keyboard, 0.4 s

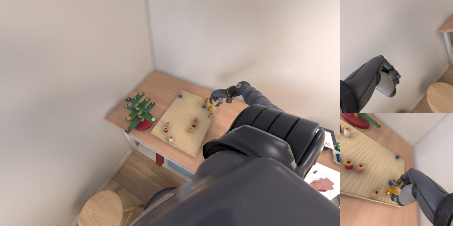R 297 678 569, 0 100 -1, -75 1 66, 11, tips 15 28 124, 15 65 125, 7 43 74, -10 40 66, -22 39 60. L -497 524 -111, -16 97 20, 62 26 -74, 0, tips 21 -44 81, 18 -48 125, 6 -43 74, -10 -40 66, -22 -39 60. Base. Head -40 54. Camera 781, 0 81 59, 100 0 0

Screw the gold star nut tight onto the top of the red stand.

R> a1 f17 w14 e1
